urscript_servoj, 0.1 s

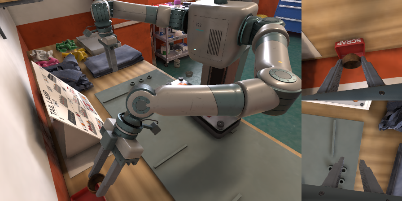R joints 107 53 -93 113 103 -96 72, 539 -284 137, 0 0 -100, -19 -98 0, 42. L joints 88 25 -83 68 -117 62 37, 907 163 92, 62 -11 -77, 17 99 0, 49. Torso joints 581. Base. Camera 943 450 546, -52 -59 -62, -71 70 -7
servoj([1.8631, 0.9179, -1.6182, 1.9789, 1.8020, -1.6718, 1.2576]) # right
rq_move(171) # right
servoj([1.5366, 0.4440, -1.4436, 1.1886, -2.0375, 1.0866, 0.6519]) # left
rq_move(157) # left
set_torso([0.581])
set_base([0.000, 0.000, 0.0000])

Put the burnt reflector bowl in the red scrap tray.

servoj([1.8635, 0.9183, -1.6176, 1.9797, 1.8033, -1.6718, 1.2581]) # right
servoj([1.5099, 0.3429, -1.4400, 0.9761, -2.0276, 1.0075, 0.5510]) # left
rq_move(164) # left
